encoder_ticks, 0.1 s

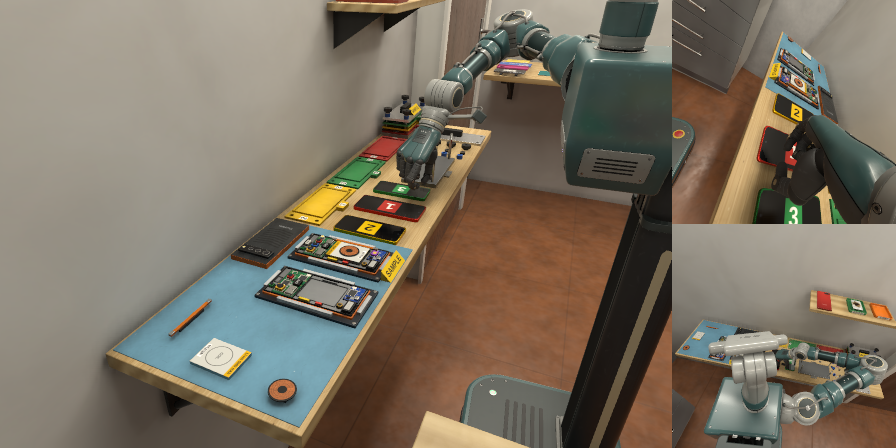R joints 106 62 -124 131 83 -34 -3, 384 -84 854, 1 -1 -100, 33 95 0, 8, tips 17 30 106, 18 64 108, 6 44 74, -10 40 66, -21 39 59. Torso joints 624. Base. Camera 203 965 1325, 31 -82 -48, -94 -35 0
3249,2751,641,3542,2995,1666,2011,8,17,30,106,18,64,108,6,44,74,-10,40,66,-21,39,59,624,0,0,2048

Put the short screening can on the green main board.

3281,2862,663,3479,3230,1576,1700,8,18,31,106,18,64,108,6,44,74,-10,40,65,-21,39,59,624,0,0,2048
